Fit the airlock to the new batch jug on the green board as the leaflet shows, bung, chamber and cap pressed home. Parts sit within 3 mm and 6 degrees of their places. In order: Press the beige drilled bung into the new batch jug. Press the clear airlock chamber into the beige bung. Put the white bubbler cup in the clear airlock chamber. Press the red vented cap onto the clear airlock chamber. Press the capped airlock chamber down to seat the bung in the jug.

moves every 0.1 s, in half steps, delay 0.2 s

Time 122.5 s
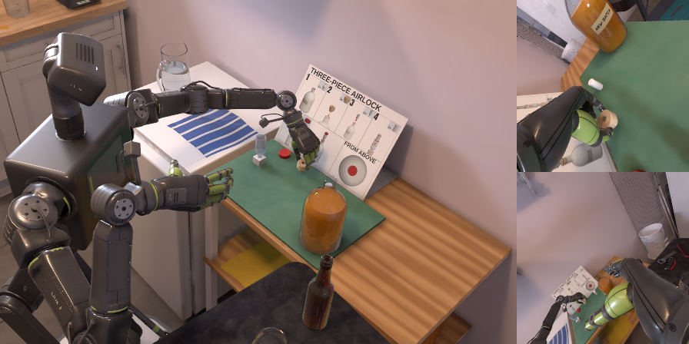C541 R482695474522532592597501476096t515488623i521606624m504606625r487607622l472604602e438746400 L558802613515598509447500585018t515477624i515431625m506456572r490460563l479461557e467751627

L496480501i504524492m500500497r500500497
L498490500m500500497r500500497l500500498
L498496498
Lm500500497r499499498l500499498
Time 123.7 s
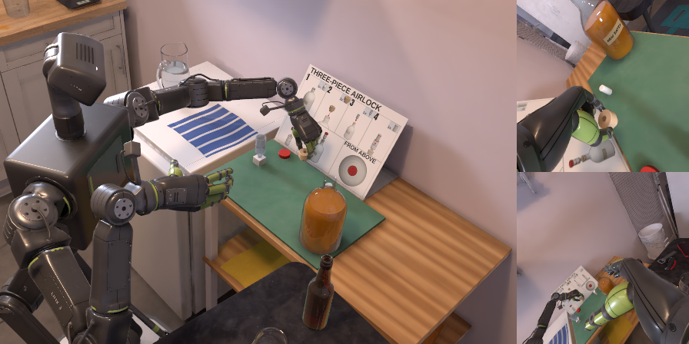C541 R482695474522532592597501476096t515488623i521606624m504606625r487607622l472604602e438746400 L558787611514599509445501584019t515477624i516431625m506455563r490459557l478459551e467747629

L501402441498490498500r499498499e518474497
L504408433498492498500
L504414424498492498500
L505422416498490498500
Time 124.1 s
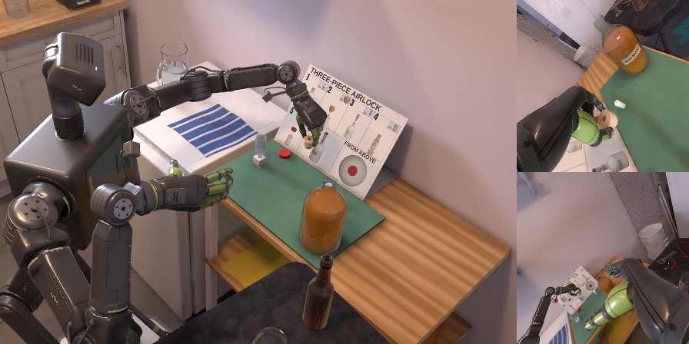C541 R482695474522532592597501476096t515488623i521606624m504606625r487607622l472604602e438746400 L559769602515598508440502580018t515477624i516431625m506455562r490457556l478458551e468742629

L505426412498490498500
L506434408496492499500
L505438404496492499500
L507444400498490498500
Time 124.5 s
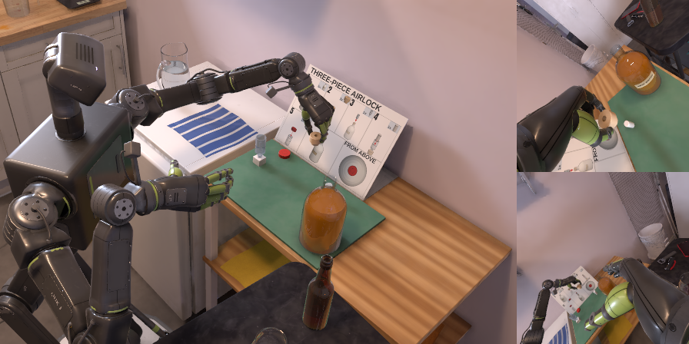C541 R482695474522532592597501476096t515488623i521606624m504606625r487607622l472604602e438746400 L561751581516599507434505575018t515477624i516431625m506455562r490457556l478458551e479741621

L506450398498490498500
L506458396498492498500t504475492
L506464394498492498500
L507474392498492498500
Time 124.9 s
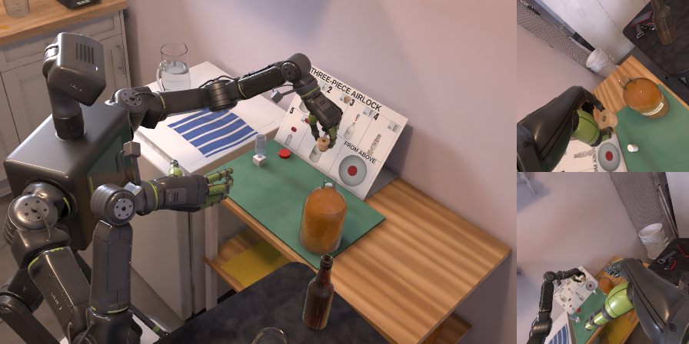C541 R482695474522532592597501476096t515488623i521606624m504606625r487607622l472604602e438746400 L563742562516599507429506571018t515477624i516431625m506455562r490457556l478458551e488739612

L506486398498492498500
L503508429
L500524464500498498500
L498520488
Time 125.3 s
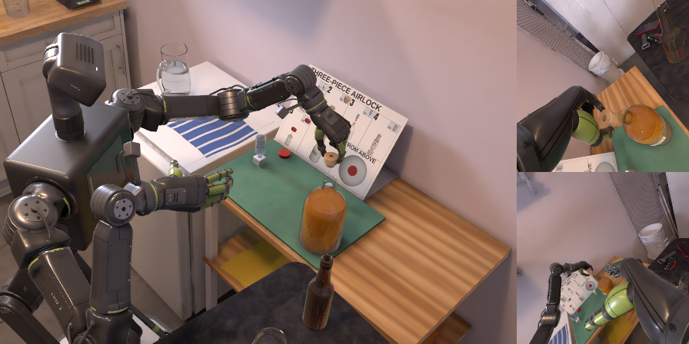C541 R482695474522532592597501476096t515488623i521606624m504606625r487607622l472604602e438746400 L565738540516598506426508566018t517476624i516431625m506455562r490457556l478458551e497737597

hold
hold
L498498500t501475493
hold
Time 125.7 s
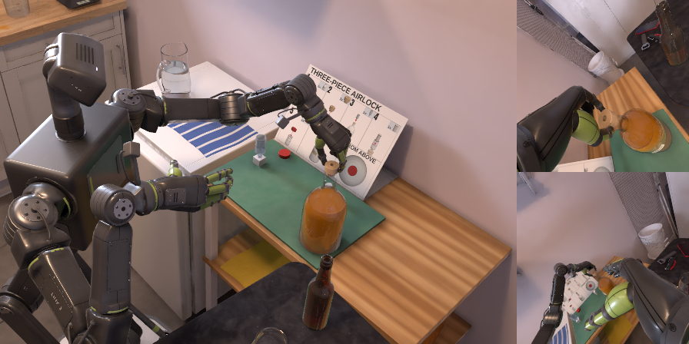C541 R482695474522532592597501476096t515488623i521606624m504606625r487607622l472604602e438746400 L566741538517598506425508566018t517476624i516431625m506455562r490457556l478458551e497739595

hold
hold
hold
L498506500
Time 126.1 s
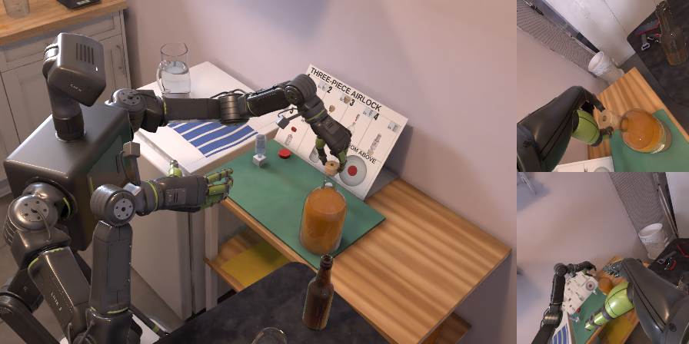C541 R482695474522532592597501476096t515488623i521606624m504606625r487607622l472604602e438746400 L566742537517598506425508566019t516477624i516431625m506455562r490457556l478458551e497739595

L500514500502500500500
L500518500
L498518498
L496516499
L496512501
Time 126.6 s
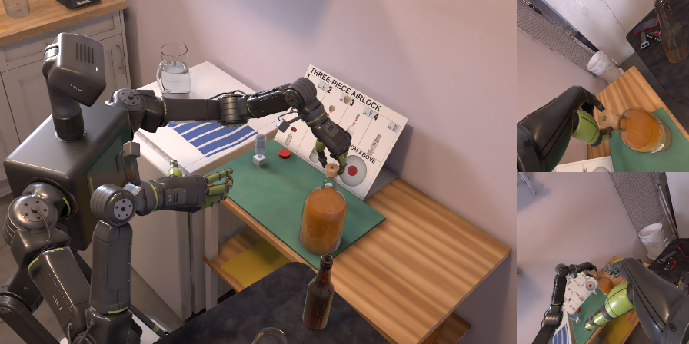C541 R482695474522532592597501476096t515488623i521606624m504606625r487607622l472604602e438746400 L566744538517598507425508566019t516477624i516431625m506455562r490457556l478458551e497741595

hold
L498498500
hold
hold
